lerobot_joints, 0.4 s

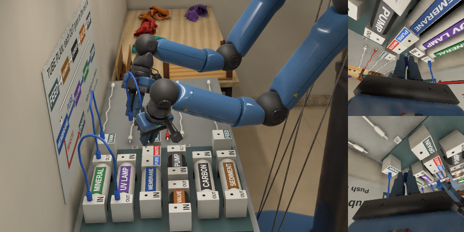R joints -12 31 83 18 -90 -34, 662 -20 151, 31 39 -87, -77 64 1, 13. L joints 4 31 84 30 -103 -64, 639 150 150, 17 -47 -87, 94 35 0, 13. Torso joints 726. Base. Camera 770 1288 848, -16 -86 -48, -98 20 -3
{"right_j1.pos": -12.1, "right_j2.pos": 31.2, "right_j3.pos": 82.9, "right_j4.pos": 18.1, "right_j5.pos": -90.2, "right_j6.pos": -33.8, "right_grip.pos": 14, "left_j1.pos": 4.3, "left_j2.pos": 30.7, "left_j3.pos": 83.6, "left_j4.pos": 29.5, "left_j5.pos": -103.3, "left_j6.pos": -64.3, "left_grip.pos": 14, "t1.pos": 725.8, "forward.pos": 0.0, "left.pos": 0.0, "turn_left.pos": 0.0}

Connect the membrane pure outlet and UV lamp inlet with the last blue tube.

{"right_j1.pos": -19.4, "right_j2.pos": 39.1, "right_j3.pos": 67.7, "right_j4.pos": 15.2, "right_j5.pos": -81.0, "right_j6.pos": -29.4, "right_grip.pos": 0, "left_j1.pos": 5.8, "left_j2.pos": 30.0, "left_j3.pos": 82.3, "left_j4.pos": 30.0, "left_j5.pos": -102.1, "left_j6.pos": -66.4, "left_grip.pos": 0, "t1.pos": 725.8, "forward.pos": -0.2, "left.pos": 0.0, "turn_left.pos": 0.0}
